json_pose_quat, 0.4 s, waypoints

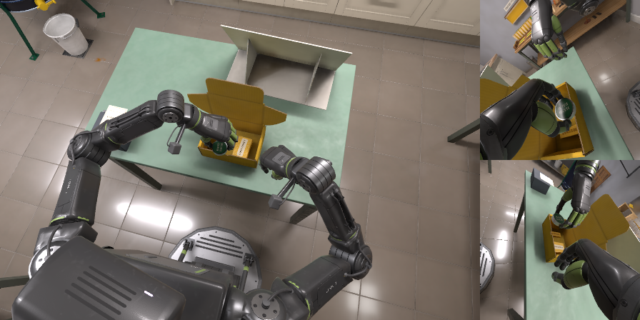R 400 -178 163, 0 0 -100, 57 82 0, 10, tips 15 34 125, 21 59 125, 4 59 126, -13 60 121, -27 62 109. L 453 -6 154, 0 0 -100, -16 99 1, 42, tips 16 -17 124, 21 -76 125, 4 -71 125, -13 -68 121, -27 -69 109. Base. Camera 165 -174 909, 32 12 -94, 24 -97 -4
{"right": {"position": [0.400, -0.178, 0.163], "rotation": [0.000, -0.297, -0.955, 0.001], "gripper": 0.010, "thumb": [0.015, 0.034, 0.125], "index": [0.021, 0.059, 0.125], "middle": [0.004, 0.059, 0.126], "ring": [-0.013, 0.060, 0.121], "little": [-0.027, 0.062, 0.109]}, "left": {"position": [0.453, -0.006, 0.154], "rotation": [0.001, 0.080, -0.997, -0.003], "gripper": 0.042, "thumb": [0.016, -0.017, 0.124], "index": [0.021, -0.076, 0.125], "middle": [0.004, -0.071, 0.125], "ring": [-0.013, -0.068, 0.121], "little": [-0.027, -0.069, 0.109]}, "base": [0.000, 0.000, 0.000]}

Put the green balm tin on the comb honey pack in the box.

{"right": {"position": [0.400, -0.179, 0.162], "rotation": [0.000, -0.297, -0.955, 0.000]}, "left": {"position": [0.511, -0.046, 0.127], "rotation": [0.000, -0.007, -1.000, -0.002], "gripper": 0.027, "thumb": [0.017, -0.027, 0.122], "index": [0.021, -0.068, 0.124], "middle": [0.004, -0.068, 0.124]}}
